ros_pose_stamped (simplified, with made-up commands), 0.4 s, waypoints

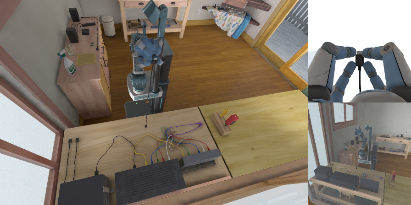R 90 533 750, -1 94 35, 70 26 -66, 29, tips 0 -23 156, 20 0 155, 0 25 157, -25 0 157. Base. Camera 216 959 1083, -19 -54 -82, -97 25 7
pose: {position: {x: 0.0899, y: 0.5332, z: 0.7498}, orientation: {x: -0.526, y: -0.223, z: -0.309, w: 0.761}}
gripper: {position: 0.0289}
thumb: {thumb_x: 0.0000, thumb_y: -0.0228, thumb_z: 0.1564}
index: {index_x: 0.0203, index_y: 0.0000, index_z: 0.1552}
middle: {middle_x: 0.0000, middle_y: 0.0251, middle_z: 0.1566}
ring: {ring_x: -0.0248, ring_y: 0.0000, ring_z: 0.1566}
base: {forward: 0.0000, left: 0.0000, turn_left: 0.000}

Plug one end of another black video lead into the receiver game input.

pose: {position: {x: 0.0896, y: 0.5332, z: 0.7499}, orientation: {x: -0.526, y: -0.223, z: -0.309, w: 0.761}}
gripper: {position: 0.0139}
thumb: {thumb_x: 0.0000, thumb_y: -0.0226, thumb_z: 0.1564}
index: {index_x: 0.0204, index_y: 0.0000, index_z: 0.1556}
middle: {middle_x: 0.0000, middle_y: 0.0211, middle_z: 0.1552}
ring: {ring_x: -0.0210, ring_y: 0.0000, ring_z: 0.1553}
base: {forward: 0.0055, left: 0.0000, turn_left: 0.001}
